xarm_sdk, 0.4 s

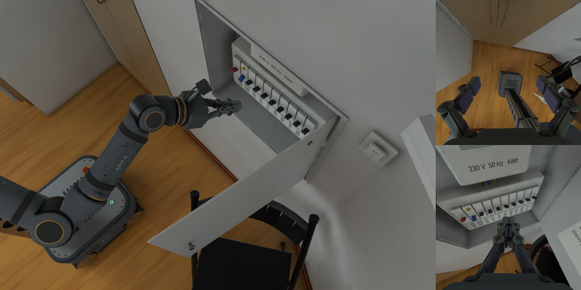R 646 -517 1143, 79 -30 -53, -37 -93 -3, 0. L 392 342 1329, 31 -16 -94, 16 -96 21, 106. Camera 388 -830 1917, 19 32 -93, 73 -67 -8
right.set_servo_cartesian([645.7, -516.9, 1142.7, -177.1, -58.0, -24.5])
right.set_gripper_position(0)
left.set_servo_cartesian([392.4, 341.9, 1329.1, 167.2, -15.6, 13.2])
left.set_gripper_position(850)

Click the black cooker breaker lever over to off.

right.set_servo_cartesian([670.5, -517.1, 1097.4, -179.8, -62.7, -20.1])
right.set_gripper_position(1)
left.set_servo_cartesian([392.1, 342.0, 1329.0, 167.1, -15.7, 13.2])
